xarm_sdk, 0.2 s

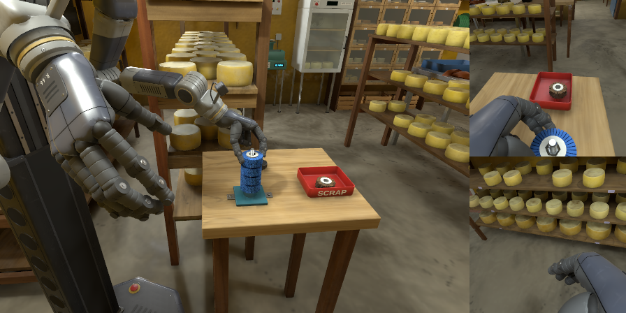R 408 -174 333, 50 47 -73, 46 -85 -24, 96, tips 15 -12 123, 21 106 124, 4 106 125, -13 107 122, -28 104 102. L 413 223 135, 41 -33 -85, -62 -78 1, 49, tips 16 -13 125, 25 -77 125, 6 -77 125, -10 -43 56, -22 -42 50. Base. Camera 573 -403 485, -28 83 -48, 95 33 2
right.set_servo_cartesian([408.1, -174.0, 332.7, -162.1, -40.2, 16.6])
right.set_gripper_position(850)
right.move_thumb(14.9, -12.0, 123.1)
right.move_index(21.1, 105.6, 124.2)
right.move_middle(3.9, 106.3, 125.3)
right.move_ring(-12.5, 106.7, 121.6)
right.move_little(-28.2, 104.3, 102.2)
left.set_servo_cartesian([413.2, 222.9, 135.3, 179.5, -31.9, -38.2])
left.set_gripper_position(434)
left.move_thumb(15.8, -12.7, 124.5)
left.move_index(24.8, -76.5, 125.4)
left.move_middle(6.4, -77.0, 125.0)
left.move_ring(-10.1, -43.1, 55.7)
left.move_little(-22.0, -42.0, 50.4)
base.move(0.0, 0.0, 0.0)

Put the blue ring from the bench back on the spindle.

right.set_servo_cartesian([408.1, -174.0, 332.8, -162.1, -40.3, 16.7])
left.set_servo_cartesian([412.8, 222.8, 135.8, 179.4, -31.9, -38.2])
left.set_gripper_position(317)
left.move_thumb(16.3, -18.7, 124.0)
left.move_index(24.3, -73.6, 124.9)
left.move_middle(6.4, -74.5, 124.5)
left.move_ring(-10.4, -42.5, 55.9)
left.move_little(-21.5, -41.5, 50.6)
base.move(0.1, -0.1, 0.0)
